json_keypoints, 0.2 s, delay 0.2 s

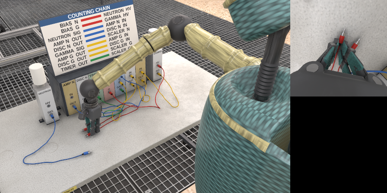R 734 152 19, 0 7 -100, 100 5 0, 12. Camera -209 644 961, 61 -53 -59, -67 -74 -3
{"arm": {"points": [734.3, 143.7, 138.9, 718.2, 151.2, 19.2, 749.8, 152.8, 19.2]}}

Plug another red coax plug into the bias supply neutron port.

{"arm": {"points": [732.3, 142.5, 149.7, 718.9, 150.5, 30.0, 744.9, 151.6, 30.0]}}
